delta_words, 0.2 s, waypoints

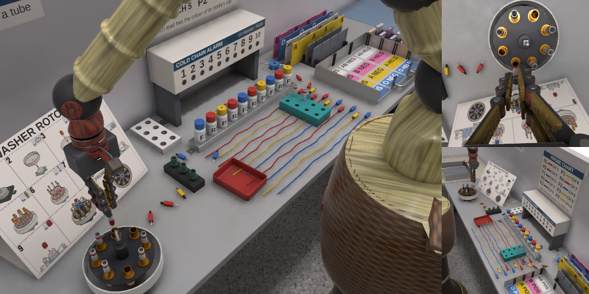R -249 684 606, 0 100 0, -68 0 -73, 9. Base. Camera 871, 0 65 76, 100 0 0

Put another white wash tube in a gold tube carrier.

R down 20 ccw 1 close 9 B500499500
